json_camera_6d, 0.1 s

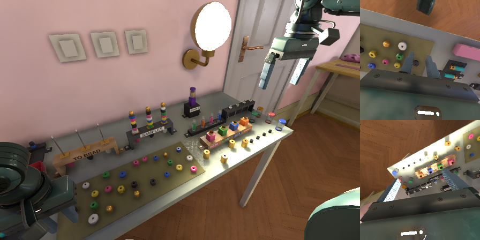R 303 -115 456, 0 81 59, -96 17 -24, 110. L -274 239 353, 0 80 60, -86 31 -41, 32. Base. Camera 1209, 0 -81 -59
{"right": {"position": [0.303, -0.115, 0.456], "rotation": [0.296, 0.565, -0.770, -0.955, 0.175, -0.239], "gripper": 0.110}, "left": {"position": [-0.274, 0.239, 0.353], "rotation": [0.509, 0.517, -0.689, -0.861, 0.307, -0.406], "gripper": 0.032}, "base": [0.000, 0.000, 0.000]}

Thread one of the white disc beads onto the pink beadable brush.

{"right": {"position": [0.303, -0.115, 0.456], "rotation": [0.296, 0.565, -0.770, -0.955, 0.175, -0.239], "gripper": 0.110}, "left": {"position": [-0.274, 0.239, 0.353], "rotation": [0.508, 0.516, -0.690, -0.861, 0.306, -0.406], "gripper": 0.032}, "base": [0.000, 0.000, 0.000]}
